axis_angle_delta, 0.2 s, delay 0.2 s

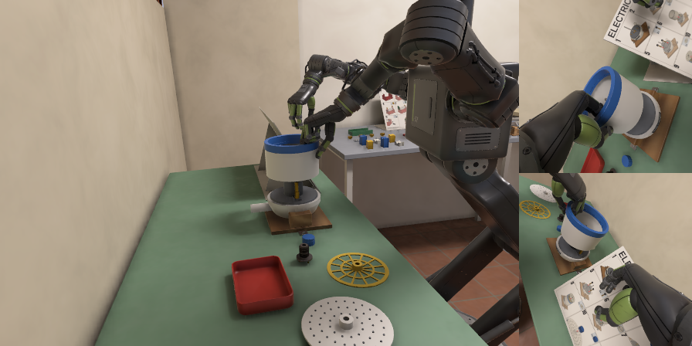R 429 -184 231, 1 0 -100, 73 69 1, 32, tips 15 23 124, 24 70 126, 6 71 125, -10 41 66, -21 39 59. L 425 106 203, 22 18 -96, -91 40 -13, 0, tips 15 -37 123, 23 -49 124, 6 -52 124, -10 -43 56, -22 -42 51. Base. Camera 519 1033 457, 6 -95 -31, -100 -4 -7

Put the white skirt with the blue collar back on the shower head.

right position: 0.0 0.0 0.0; gripper: 3.2; thumb: 0.0 0.0 0.0; middle: 0.0 0.0 0.0; ring: 0.0 0.0 0.0; little: 0.0 0.0 0.0
left position: 0.1 0.1 -3.6; rotation: -0.34 -0.93 0.11 0.3; thumb: 0.9 -4.2 -2.6; index: -0.5 2.0 -1.1; middle: -0.2 2.2 -1.5; ring: 0.0 0.1 0.1; little: 0.1 0.0 0.0
base: 0.0 0.0 0.0
